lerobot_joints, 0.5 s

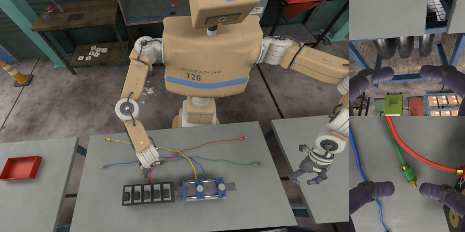R joints 76 16 -108 53 -73 -14 121, 464 -315 35, 5 -29 -96, 99 17 0, 28, tips 0 -22 130, 0 22 131. L joints 101 51 -97 94 -73 -13 47, 520 382 257, 44 5 -90, -11 99 0, 29, tips 0 23 130, 0 -22 131. Torso joints 521. Base. Camera 638 -77 963, -50 -9 -86, -8 100 -6
{"right_j1.pos": 76.4, "right_j2.pos": 15.7, "right_j3.pos": -107.7, "right_j4.pos": 53.5, "right_j5.pos": -72.9, "right_j6.pos": -13.6, "right_j7.pos": 121.4, "right_grip.pos": 22, "right_thumb_x.pos": 0.0, "right_thumb_y.pos": -22.2, "right_thumb_z.pos": 129.6, "right_index_x.pos": 0.0, "right_index_y.pos": 22.2, "right_index_z.pos": 131.0, "left_j1.pos": 101.4, "left_j2.pos": 51.2, "left_j3.pos": -97.0, "left_j4.pos": 93.7, "left_j5.pos": -73.2, "left_j6.pos": -13.2, "left_j7.pos": 47.4, "left_grip.pos": 23, "left_thumb_x.pos": 0.0, "left_thumb_y.pos": 22.9, "left_thumb_z.pos": 130.5, "left_index_x.pos": 0.0, "left_index_y.pos": -22.5, "left_index_z.pos": 130.8, "t1.pos": 521.4, "forward.pos": 0.0, "left.pos": 0.0, "turn_left.pos": 0.0}

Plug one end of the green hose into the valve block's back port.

{"right_j1.pos": 74.2, "right_j2.pos": 14.3, "right_j3.pos": -108.9, "right_j4.pos": 48.2, "right_j5.pos": -69.9, "right_j6.pos": -12.7, "right_j7.pos": 118.2, "right_grip.pos": 15, "right_thumb_x.pos": 0.0, "right_thumb_y.pos": -17.4, "right_thumb_z.pos": 128.4, "right_index_x.pos": 0.0, "right_index_y.pos": 15.5, "right_index_z.pos": 128.3, "left_j1.pos": 101.4, "left_j2.pos": 51.2, "left_j3.pos": -97.0, "left_j4.pos": 93.7, "left_j5.pos": -73.2, "left_j6.pos": -13.2, "left_j7.pos": 47.4, "left_grip.pos": 23, "left_thumb_x.pos": 0.0, "left_thumb_y.pos": 23.2, "left_thumb_z.pos": 130.7, "left_index_x.pos": 0.0, "left_index_y.pos": -22.6, "left_index_z.pos": 130.7, "t1.pos": 521.4, "forward.pos": 0.2, "left.pos": 0.0, "turn_left.pos": 0.0}
